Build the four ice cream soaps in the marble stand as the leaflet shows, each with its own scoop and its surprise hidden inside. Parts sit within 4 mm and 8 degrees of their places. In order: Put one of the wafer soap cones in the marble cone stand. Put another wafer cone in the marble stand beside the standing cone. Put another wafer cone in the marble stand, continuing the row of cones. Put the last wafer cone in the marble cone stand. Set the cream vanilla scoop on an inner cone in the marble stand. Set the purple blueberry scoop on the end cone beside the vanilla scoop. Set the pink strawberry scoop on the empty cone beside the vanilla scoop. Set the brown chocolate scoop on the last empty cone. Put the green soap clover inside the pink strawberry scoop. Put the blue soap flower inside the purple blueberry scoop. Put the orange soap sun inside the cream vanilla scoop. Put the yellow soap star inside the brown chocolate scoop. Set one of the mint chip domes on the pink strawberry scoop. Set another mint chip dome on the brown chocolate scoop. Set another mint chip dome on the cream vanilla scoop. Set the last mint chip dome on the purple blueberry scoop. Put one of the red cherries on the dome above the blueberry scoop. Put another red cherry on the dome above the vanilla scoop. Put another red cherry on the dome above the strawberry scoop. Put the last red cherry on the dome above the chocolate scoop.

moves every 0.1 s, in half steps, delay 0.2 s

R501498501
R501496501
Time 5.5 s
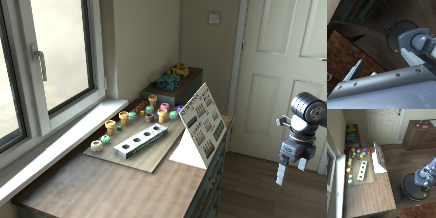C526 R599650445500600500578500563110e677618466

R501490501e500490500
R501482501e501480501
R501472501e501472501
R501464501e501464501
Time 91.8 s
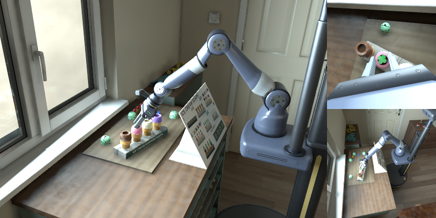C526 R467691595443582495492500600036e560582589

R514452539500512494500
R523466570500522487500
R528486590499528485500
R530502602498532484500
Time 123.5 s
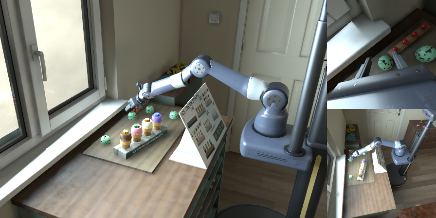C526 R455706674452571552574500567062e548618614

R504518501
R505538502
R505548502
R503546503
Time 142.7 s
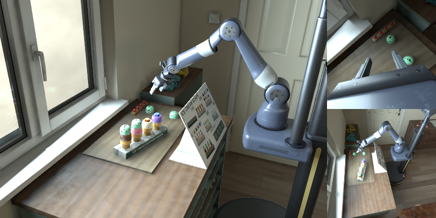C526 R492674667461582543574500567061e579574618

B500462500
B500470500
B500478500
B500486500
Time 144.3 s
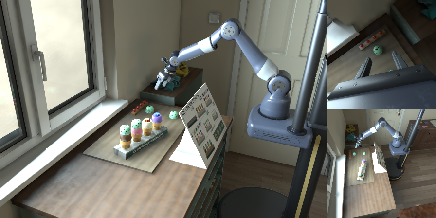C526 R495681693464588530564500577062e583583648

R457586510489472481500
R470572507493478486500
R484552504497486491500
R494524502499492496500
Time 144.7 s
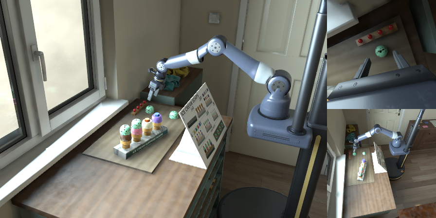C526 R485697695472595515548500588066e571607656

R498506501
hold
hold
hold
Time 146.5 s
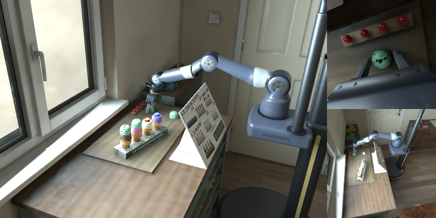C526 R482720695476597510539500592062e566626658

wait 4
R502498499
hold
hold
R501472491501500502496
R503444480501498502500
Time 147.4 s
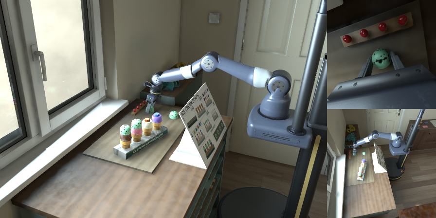C526 R482720695477597510539500592051e566626658

R503426456500496500500
R504426430499496498500
R502430412500494500500
R501438406500494500500
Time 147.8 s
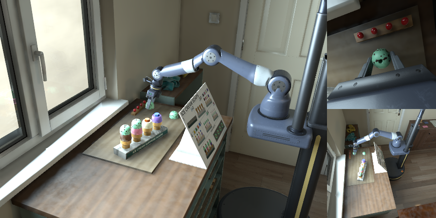C526 R481709688476597510537500593051e567616655

R503446405499494498500
R503450399500494500500
R503456399498494501500
R500458397498494501500
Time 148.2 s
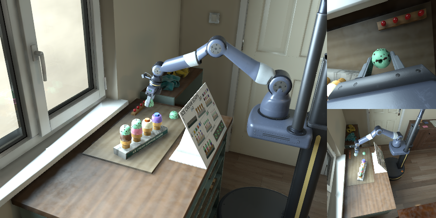C526 R481697670476597509534500594051e569602644

R500462397500494500500
R502466395500494500500
R504470394500494500500
R503474392500494500500
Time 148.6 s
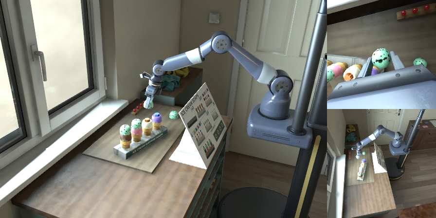C526 R481687644475596508529500596051e571593632

R501482393500494500500
R500492397498494501500
R502510425498496501500
R502520454500496500500
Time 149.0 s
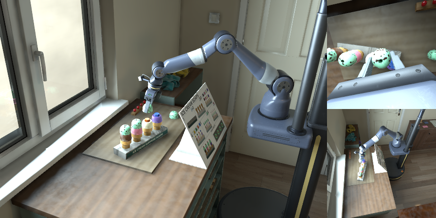C526 R480683620475596507525499597051e573590621

R503516480
hold
R503498503498500501500
hold
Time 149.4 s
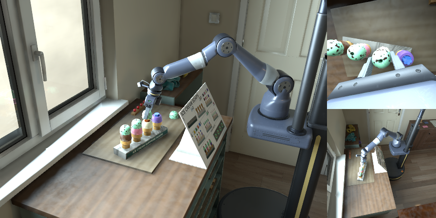C526 R480686611475597506522499597051e572592615

hold
R503502501
R503510501
R503518501
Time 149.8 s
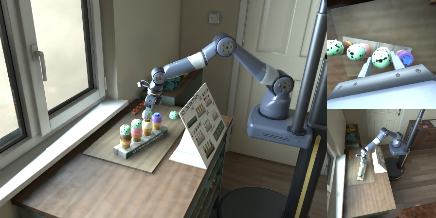C526 R480686611474597506522500597051e572592615

R503520501
R503514501
R503508501
hold
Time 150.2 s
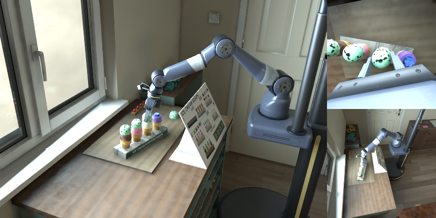C526 R480690611475597506522500597051e571594615

hold
hold
R503498501500500500510
hold
hold
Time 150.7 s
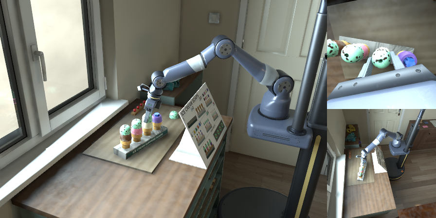C526 R480691611475597506522500597051e571594615

hold
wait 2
R502470499
R505442502
R514432516499500498500
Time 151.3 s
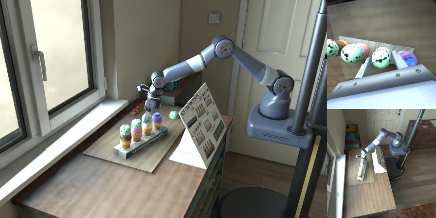C526 R480691612475597506523500597061e571594615

R523442534499500496500
R536468561499498492500
R549494586498496490500
R555514597498496490500
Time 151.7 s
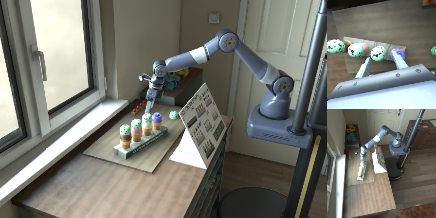C526 R484678616476597505522500598061e575587617

R556526594498496490503
R555534591498498490500
R555538591498498490500
R552538589498496490500
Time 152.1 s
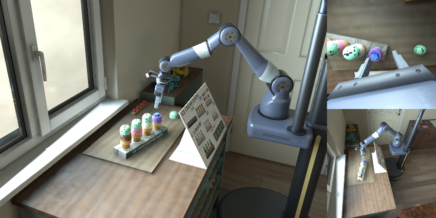C526 R495682637484599503519500598064e579582627

R552542589498496490500
R552546588498498490500
R551550586498498490503
R549552582499496492500
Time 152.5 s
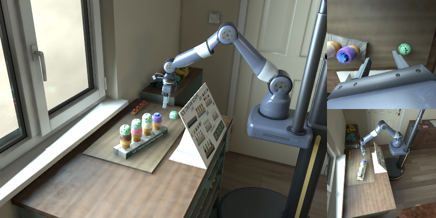C526 R507692657492600501517500599064e580583638

R548554578501496491500
R535548560502498493500
R522538537500500496500
R513520517499500498500
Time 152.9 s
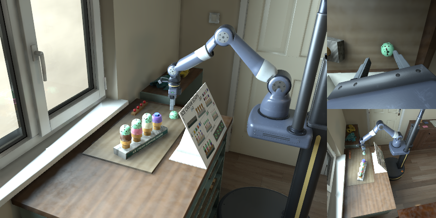C526 R517704674498600500514500599067e579588649

hold
hold
hold
R500518500
R501538502
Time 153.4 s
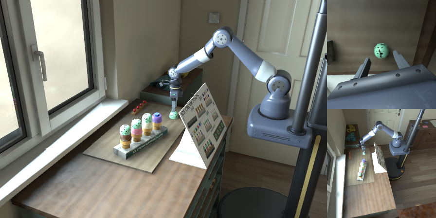C526 R519708677500600500514500599067e578592652

R501548502
R501546502
R500536500
R502524499
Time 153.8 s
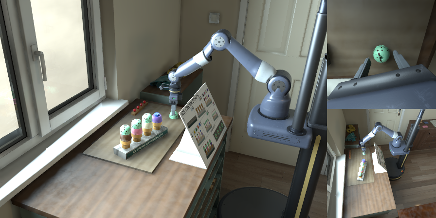C526 R518715678500600500514500599067e575596653

R502510499
hold
hold
R503498501500500500481
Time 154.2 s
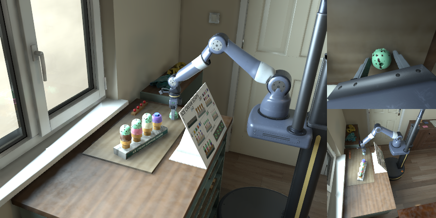C526 R518721678500600500514500599067e573600654

hold
hold
hold
hold
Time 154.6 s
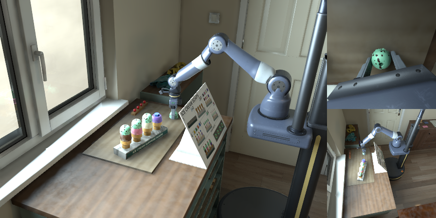C526 R518721678500600500514500599051e573600654

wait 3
R500476496500500500496
R498450490
R491432476
R480426458
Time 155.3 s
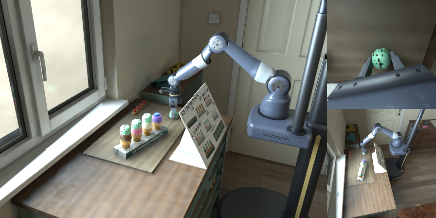C526 R518717677500600500514500599051e574599654

R473426444
R470432436
R468436431
R467444429
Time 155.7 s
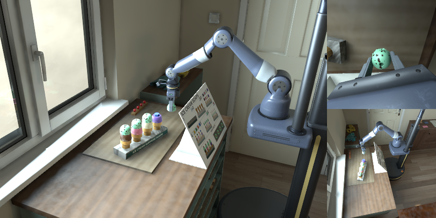C526 R513702667500600500514500599050e577590647

R464448426
R462454420
R462460420
R462464420
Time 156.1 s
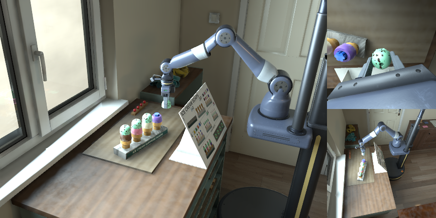C526 R505690651500600500514500599050e577587638

R462474420
R465490423
R475508445
R486520469
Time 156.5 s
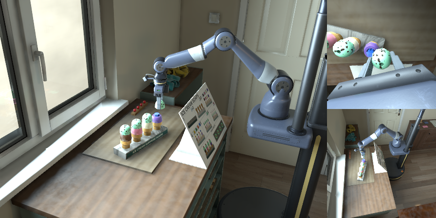C526 R496684633500600500514500599050e574589629

R496514489
hold
R503498503
hold
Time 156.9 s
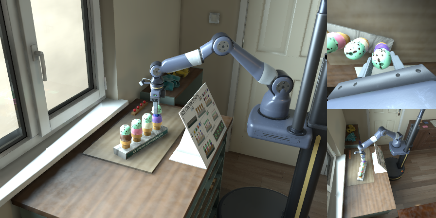C526 R493687627500600500514500599050e571593624

hold
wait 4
R503502503
R505508502
R504514500
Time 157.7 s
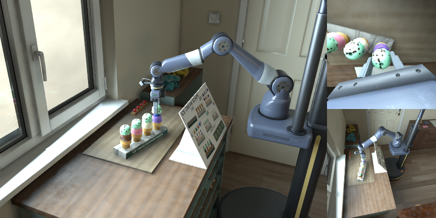C526 R493687627500600500514500599050e571593625

R504518499
R504516500
R503510501
hold
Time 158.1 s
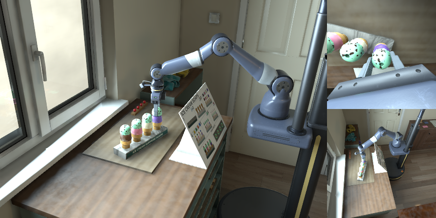C526 R493691627500600500514500599050e570594625

hold
R503498501
hold
R503498501500500500510
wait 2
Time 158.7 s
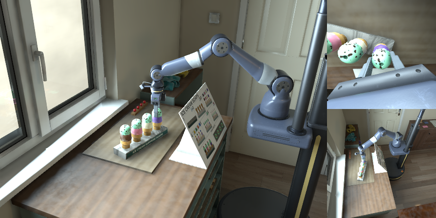C526 R493692627500600500514500599050e570595625

hold
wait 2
R503472501
R503446501
R503432503
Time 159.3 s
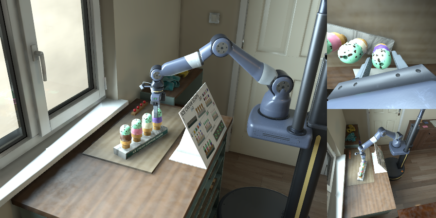C526 R493692627500600500514500599060e570595625

R500436511501502502500
R490456538501504508500
R480480567501506515496
R473502589502508518500
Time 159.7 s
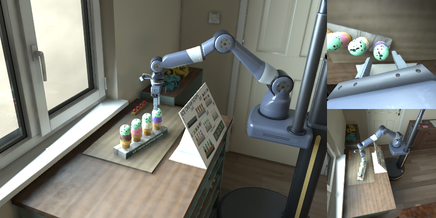C526 R493679628499600500515500599060e573590625

R470514597505508519490
R468522599506508521500
R468524597504508522494
R470526597505508519500
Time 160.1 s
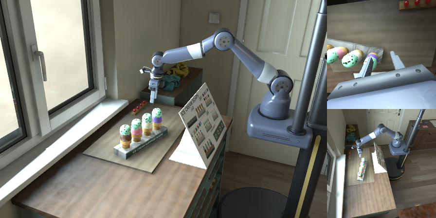C526 R487679646487599503520500598050e574590633

R470530597506510521494
R470532597506510521500
R470532597506508521494
R469534595508508521500
